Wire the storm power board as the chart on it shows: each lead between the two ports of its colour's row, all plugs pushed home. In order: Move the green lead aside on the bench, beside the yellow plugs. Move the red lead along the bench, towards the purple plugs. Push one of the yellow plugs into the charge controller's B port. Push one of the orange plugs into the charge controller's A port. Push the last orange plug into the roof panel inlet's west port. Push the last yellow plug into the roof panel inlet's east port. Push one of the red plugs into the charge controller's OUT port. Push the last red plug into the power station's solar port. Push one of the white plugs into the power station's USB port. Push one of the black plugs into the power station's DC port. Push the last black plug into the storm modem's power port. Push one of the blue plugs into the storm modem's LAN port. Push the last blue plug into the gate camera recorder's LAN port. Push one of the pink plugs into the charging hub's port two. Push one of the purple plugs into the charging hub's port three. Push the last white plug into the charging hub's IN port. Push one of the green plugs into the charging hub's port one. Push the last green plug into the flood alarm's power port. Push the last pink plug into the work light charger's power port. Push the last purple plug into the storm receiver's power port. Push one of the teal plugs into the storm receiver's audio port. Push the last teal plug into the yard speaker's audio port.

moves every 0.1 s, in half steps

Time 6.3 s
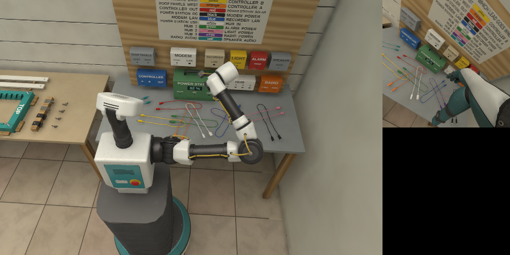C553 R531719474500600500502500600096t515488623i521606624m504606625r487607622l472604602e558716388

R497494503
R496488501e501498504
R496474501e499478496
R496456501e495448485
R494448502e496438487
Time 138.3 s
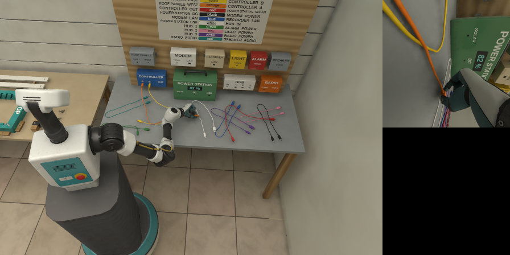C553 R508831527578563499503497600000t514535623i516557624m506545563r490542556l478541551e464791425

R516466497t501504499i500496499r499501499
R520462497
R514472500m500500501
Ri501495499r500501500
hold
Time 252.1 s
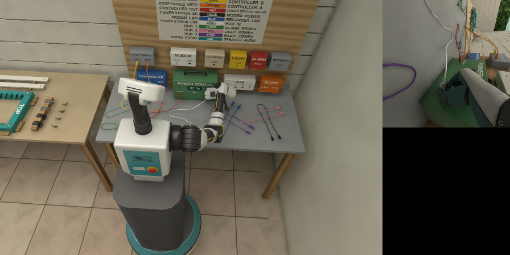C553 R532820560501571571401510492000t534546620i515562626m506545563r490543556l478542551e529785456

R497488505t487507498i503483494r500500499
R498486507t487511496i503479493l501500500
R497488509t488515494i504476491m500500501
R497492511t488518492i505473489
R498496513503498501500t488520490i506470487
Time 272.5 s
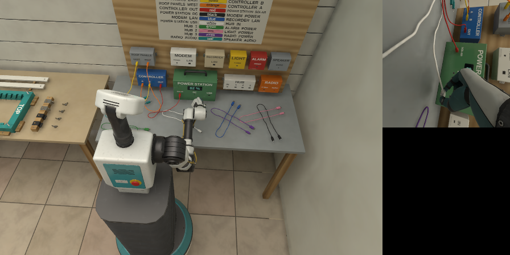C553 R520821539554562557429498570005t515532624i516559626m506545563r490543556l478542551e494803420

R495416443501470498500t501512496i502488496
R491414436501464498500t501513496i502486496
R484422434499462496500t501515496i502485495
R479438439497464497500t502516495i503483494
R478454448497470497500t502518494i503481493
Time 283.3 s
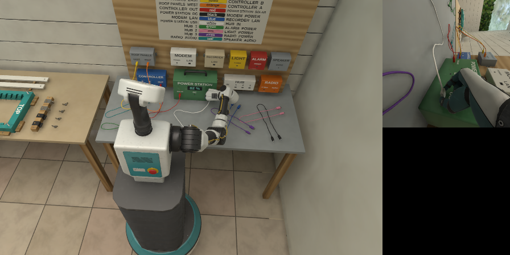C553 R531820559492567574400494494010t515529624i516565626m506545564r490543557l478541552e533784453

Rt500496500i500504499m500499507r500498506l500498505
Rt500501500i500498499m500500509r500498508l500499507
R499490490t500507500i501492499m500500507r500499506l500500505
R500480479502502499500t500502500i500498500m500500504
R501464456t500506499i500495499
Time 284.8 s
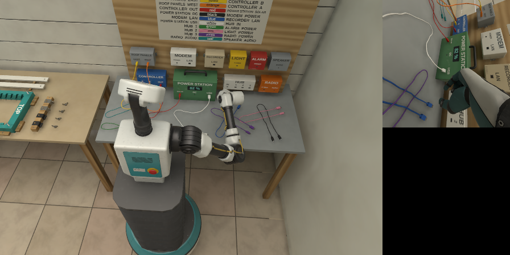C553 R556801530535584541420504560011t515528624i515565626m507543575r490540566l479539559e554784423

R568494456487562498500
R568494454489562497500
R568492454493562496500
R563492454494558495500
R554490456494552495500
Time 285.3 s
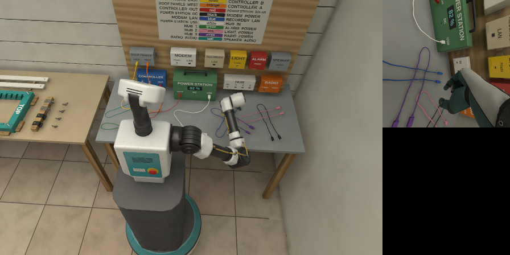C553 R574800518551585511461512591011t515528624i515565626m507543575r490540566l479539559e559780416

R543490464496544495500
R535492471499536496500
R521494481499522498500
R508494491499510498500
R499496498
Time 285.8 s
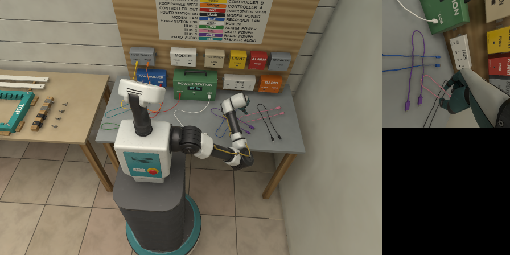C553 R583799511553584496486514598011t515528624i515565626m507543575r490540566l479539559e561778414

hold
hold
hold
hold
R496498501
hold
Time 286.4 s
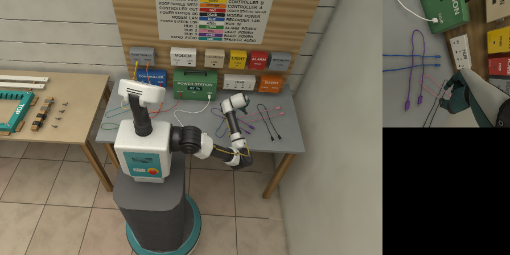C553 R582799511554584496486514598011t515528624i515565626m507543575r490540566l479539559e561779414

hold
hold
B500498502
B499491511
B497481523
B496471535
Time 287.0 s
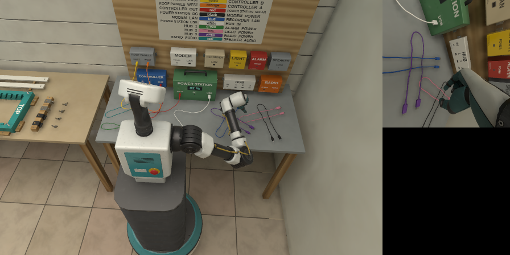C553 R581799514554584497483514598011t515528624i515565626m507543575r490540566l479539559e564779417

B495465542
B495463544
B496467540
B497475530
B498487517
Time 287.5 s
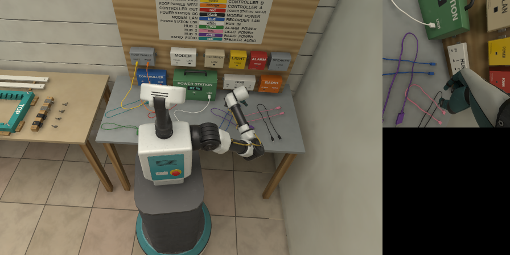C553 R584800527553584504471514595011t515528624i515565626m507543575r490540566l479539559e577779430

hold
hold
hold
hold
hold
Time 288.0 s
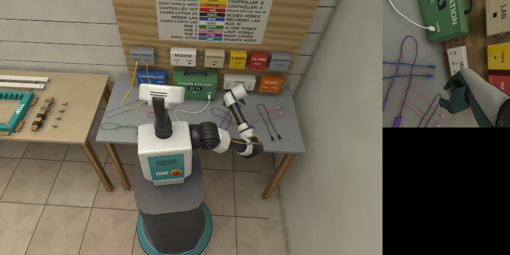C553 R582799529554584505469514594011t515528624i515565626m507543575r490540566l479539559e577779431

hold
hold
hold
R513500490500512500500
R534504480500528500500
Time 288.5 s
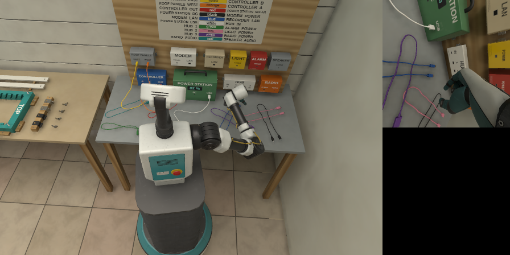C553 R583800529554584504471514595011t515528624i515565626m507543575r490540566l479539559e578779430

R557508469498542500500
R564508464500548498500
R573510457500554498500
R575512455502558498500
R579514452504560498500
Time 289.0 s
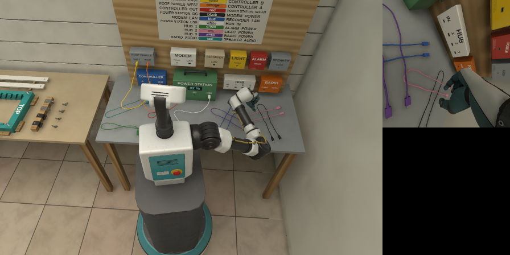C553 R600803519551584481513514598011t515528624i515565626m507543575r490540566l479539559e584773426

R579516452505560495500
R579516450505560495500
R576518449505560495500
R576516447507558495500
R576518445507558495500
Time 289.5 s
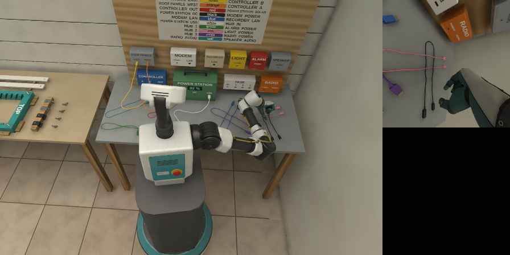C553 R619808506538584462561508579011t515528624i515565626m507543575r490540566l479539559e588767423

R578516442509558493500
R573518441509558493500
R568520444509552493500
R557526451509544495500
R540538463505532495500
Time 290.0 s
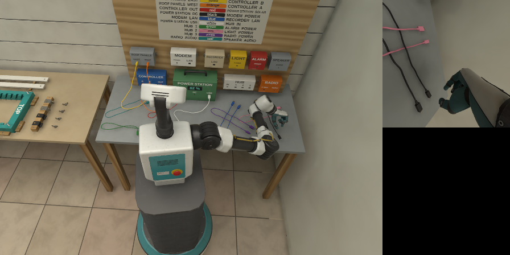C553 R637814492522586455590499543011t515528624i515565626m507543575r490540566l479539559e590764422

R519544478503518496500
R505530489502508498500
R500510496
hold
hold
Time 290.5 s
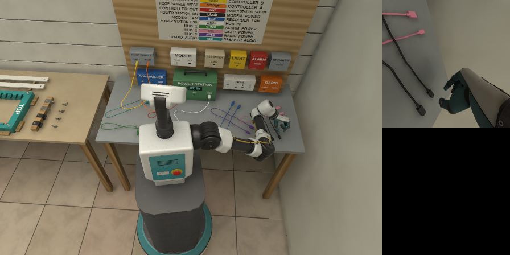C553 R640821489520587454594497535011t515528624i515565626m507543575r490540566l479539559e586770423

hold
R500504500492504497500
R500512502483510494500
R497520504479512492500
R495518505479510492500
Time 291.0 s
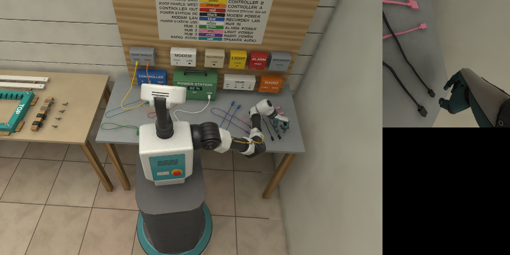C553 R640823489519581444595497530011t515528624i515565626m507543575r490540566l479539559e579777431

R494520503479506492500
R496520502479504492500
R498522500479502492500
R498522500479500492500
R496526500481500494500
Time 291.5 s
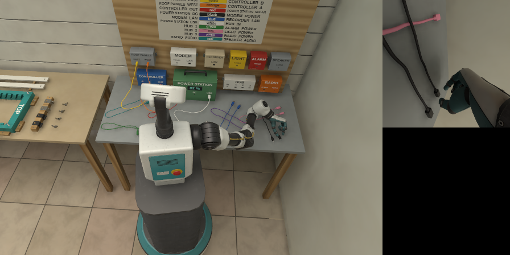C553 R640829489521570431596497527011t515528624i515565626m507543575r490540566l479539559e567782445

R496528502481500494500
R496524500
R496518498
R498506496500498498500
hold
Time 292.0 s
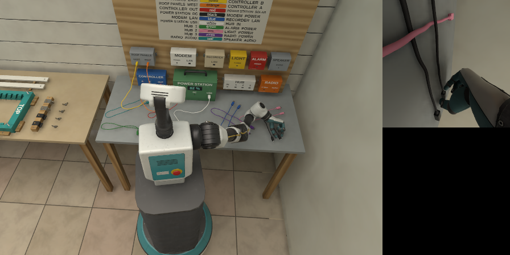C553 R640834490524562426596497528012t513528624i515566626m507543575r490540566l479539559e561781455

Rt502500500
Rt502505500i500495500
hold
R500500496i501494500
Rt502505500i501493500
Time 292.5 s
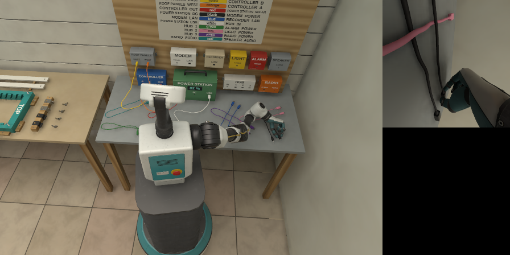C553 R640834490524562426596497528006t514531624i515562626m507543575r490540566l479539559e561781455

Rt502505500i501493500
Rt501505500i501492499
Rt501505500i501490499
R495502495t501503500
Rt502506498i502489497m500500499r500500499
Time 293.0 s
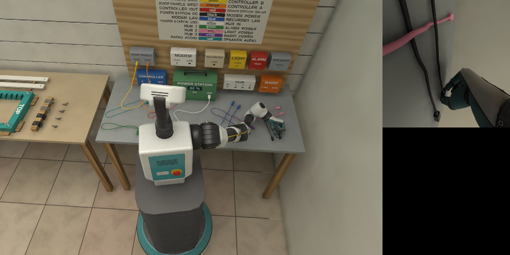C553 R640834490524562426596497528001t514535625i515558627m507543575r490540566l479539559e561781455

Rt502513495i503483493m500500497r500500497l500500498
Rt503518493i504479491l501500497
Rm500500497r500500497
R495502495i504478492m500500497r500500497l501501497
Rm500500497r500500497
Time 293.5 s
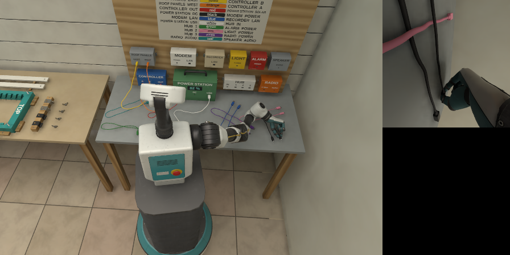C553 R640834490524562426596496528000t514537624i516558627m507544570r490540562l479539555e561781455

Rm500500497r500500497l500500498
Rm500500497r500500497l500500498
R495500495
R495494495m500500497r500501497l500501498
R497484494
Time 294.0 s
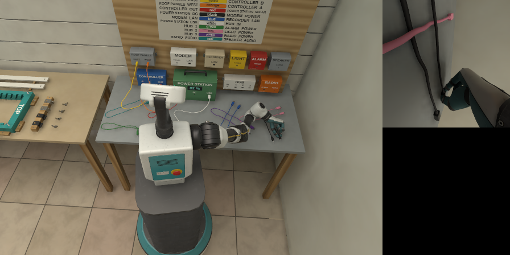C553 R640834490524562426596497528000t514536624i516557627m507544566r490540558l479540553e561781454

R499476492m500500497
R503468488t502512496i502485494m500501498r500501499l500501499
R502464480t502508498i502489496m500501498
R503462477r499501499
R502472482t502510498i502490497r499501500
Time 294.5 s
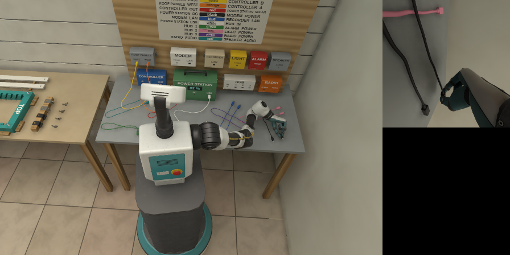C553 R641826486524563426596497528001t514534625i516556626m507545563r490542556l478541551e566782446

Rt502511497
hold
hold
R501488492502502502500
R504478483505504505500
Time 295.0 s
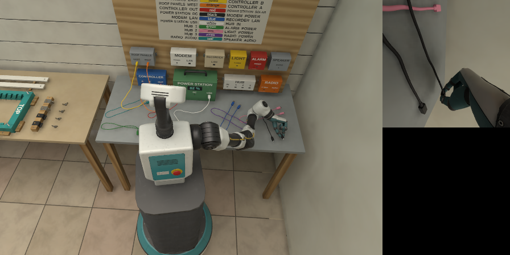C553 R641825485523563426596498527001t515535625i516557627m507545563r490542557l478541551e568782444

R511464476507504507500
R517456472507504509500
R523448473507502509500
R527442477507502509500
R523438489509504511500
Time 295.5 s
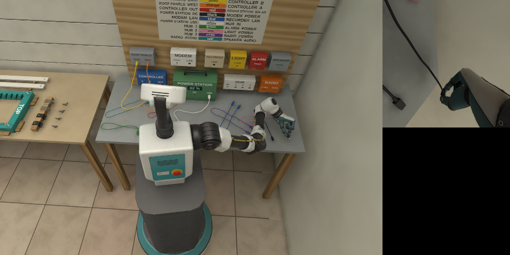C553 R647814479516569430597503525001t515535625i516557627m507545563r490542557l478541551e579775435

R510438503512504515500i501488496m500500501
R492436517514502518500t502509497i501489496
R475430527513498523500
R464422533513492523500t502511497
R458414535511488521500t502513496i502488496m500500499
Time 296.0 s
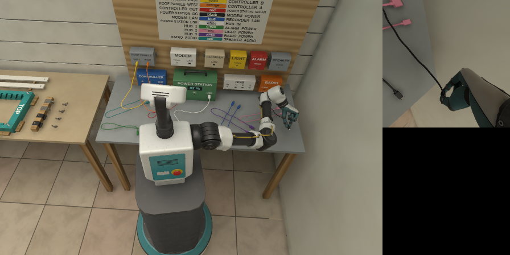C553 R643800485505578437595516527001t515534625i516556626m507545564r490542557l478541551e589762433

R460408533512486519500t502515495i502486495r500501499
R464406535514486516500t502516495i503484495
R468404536516488514500t502518494i503482493
R469408540522490515500t502519493i503480492
R472408548528492513500t502516494i503482493l500501500
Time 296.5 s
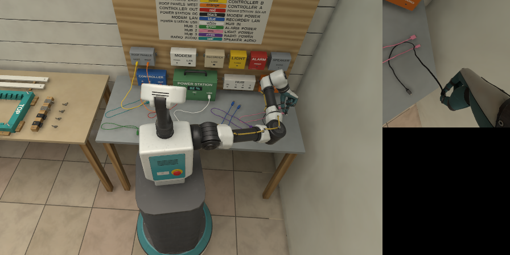C553 R635778495500585448588524540000t515535624i516557626m507545563r490543556l478541551e595746432

R474408551531494510500t502514496i503485495
R475414557537494510500t502512496i503486495
R475416559539492505500t502509498i502490497
R477416559539492503500t502510497i501489496
R477416559540492501500
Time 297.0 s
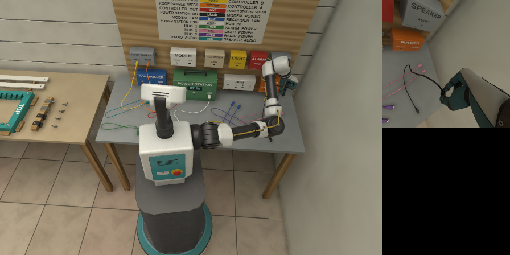C553 R628756512497598479584514553001t515535625i516557626m507545563r490543556l478542551e593744439

R479414559540492499500
R480410553540492497500t501510497i501490497
R480406549538494497500t501511497i502489497
R481400543538496495500t501510497i502490497
R478398539538494495500t501511497i502488496
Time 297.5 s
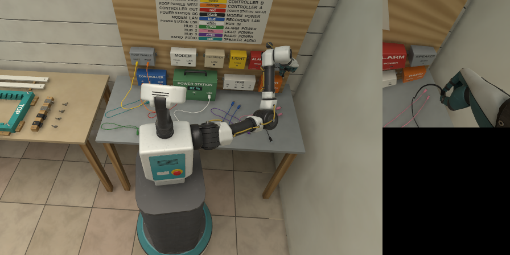C553 R625736525499600509581495559001t515535625i516557627m507545563r490543556l478542551e588744450

R478398533538494495500t501509497i501489496
R475398529536494496500l501499500
R475396527534496496500t502510497i502490497
R470396522532496496500m500500501
R467396514532496496500
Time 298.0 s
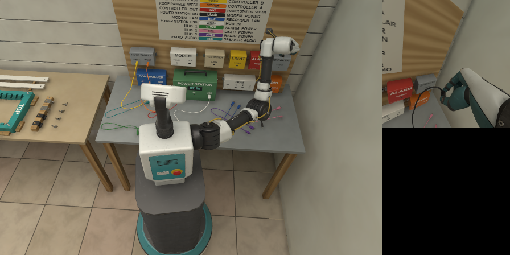C553 R618708534501591541577473558001t514535624i516557627m507545563r490543556l478541551e582740462

R464396500528494495500
R465396490526494495500
R466400482524496495500
R467404478524498495500
R467412478522496495500
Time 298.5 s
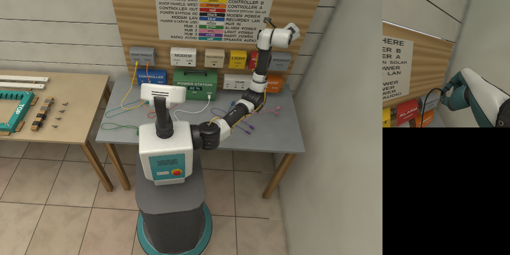C553 R610684532503580559574458553001t514535624i517557627m507545564r490543556l478541551e575732470

R469420476520496496500
R473432475516498496500
R475444475514498496500
R475452475512498497500
R475456475510498497500
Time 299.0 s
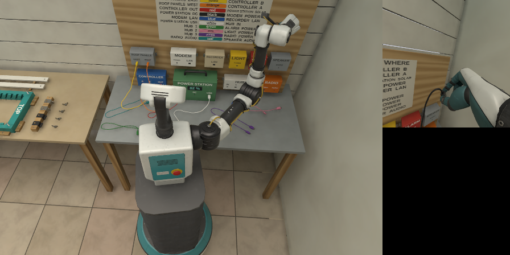C553 R604669527504572569571449549001t514535624i517557627m507545564r490543556l478541551e571725474

R477458477509498495500
R477464479507498495500
R482472482506498497500
R486478488504498500500
R493486493
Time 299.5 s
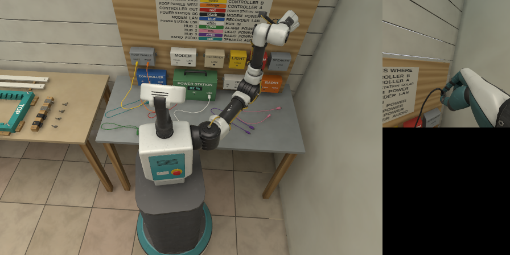C553 R600662524505568573569445547001t514535624i517557627m507545564r490543556l478541551e568721476

R496492497502500500500
hold
Rt504511497r500500501l500500501
hold
hold
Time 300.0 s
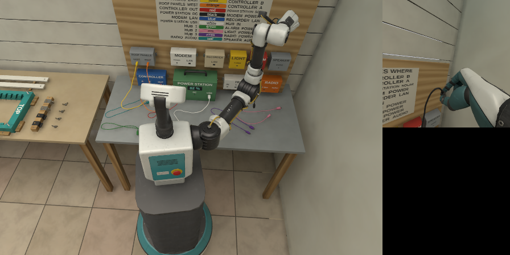C553 R600662524505568573569445547001t515535625i517557627m507545564r490543557l478541552e568721477

hold
R495494495
hold
hold
hold
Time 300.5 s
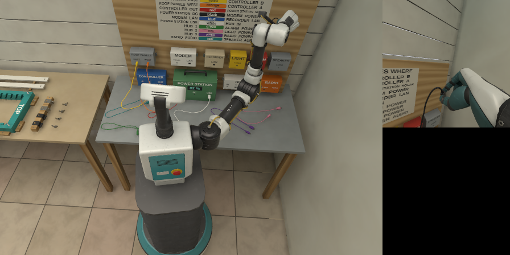C553 R600662523505568573569445547001t516535625i517557627m507545564r490543557l478541552e568721477

hold
hold
hold
hold
hold
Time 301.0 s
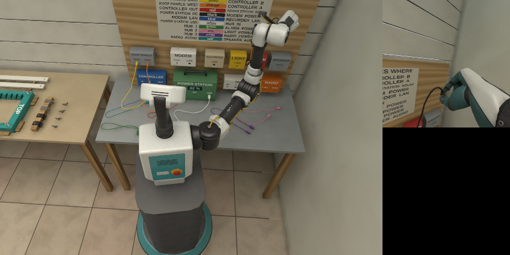C553 R600662523505568573569445547001t516535625i517557627m507545564r490543557l478541552e568721477

Rt501510497
hold
hold
hold
hold
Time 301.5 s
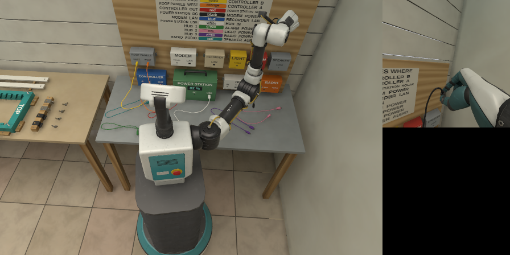C553 R600662523505568573569445547001t515535624i517557627m507545564r490543557l478541552e568721477

hold
hold
hold
hold
hold
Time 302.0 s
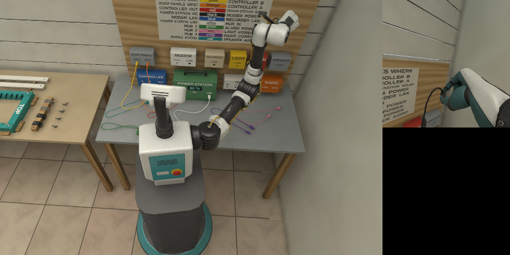C553 R600662523505568573569445547001t515535624i517557627m507545564r490543557l478541552e568721477

hold
hold
hold
hold
hold
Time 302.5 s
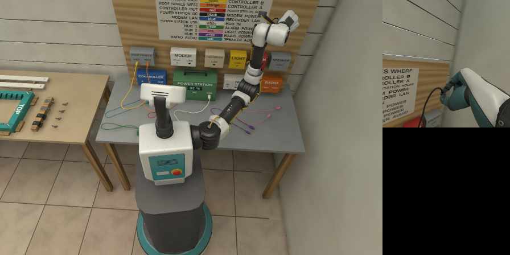C553 R600662523505568573569445547001t515535624i517557627m507545564r490543557l478541552e568721477

hold
hold
R485494496504498500500
R473492495506494501500
R461492495510492501500
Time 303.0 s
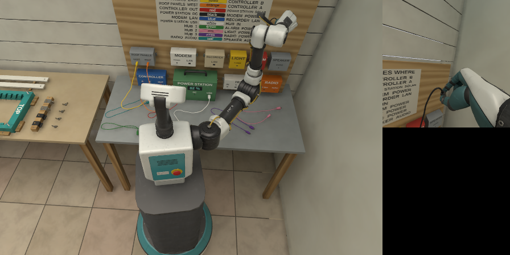C553 R597662523503566575568444547001t515535624i517557627m507545564r490543557l478541552e568722476

R455490493510490503500
R449490494511488505500
R447488494511486505500
R443488497513486505500
R439486497513484507500
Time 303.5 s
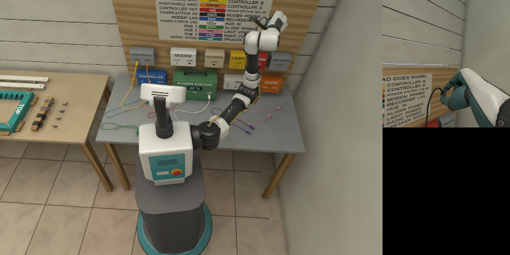C553 R584660523493558581565441548001t515535624i517557627m507545564r490543557l478541552e569726476

R425488497511480509500
R411492495511476509500
R397498494511472509500
R390500493511470511500t503512496i501488496r500500499
R390500493507470511500t503514495i501487495m500500499l500500499
